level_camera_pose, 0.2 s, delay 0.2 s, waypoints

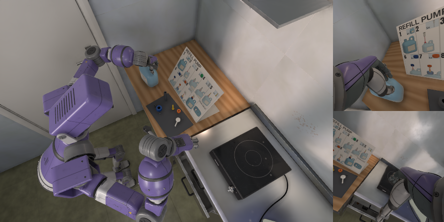R 27 713 202, 0 100 0, 92 0 40, 96, tips 15 -12 123, 21 106 124, 4 106 125, -13 107 122. L -119 859 751, 0 100 -1, -33 0 -94, 22, tips 15 -28 124, 24 -65 125, 6 -65 125, -10 -40 66. Base. Camera 1870, -4 88 46, 100 5 0
R507678300500600500592500540096t500500500i500500500m500500500r500500500 L470715438500600499467500406022t500500500i500500500m500500500r500500500 B500500500

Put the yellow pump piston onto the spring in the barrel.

R507678301 L483719418500600500443500418022t500499500i500501500r500500499
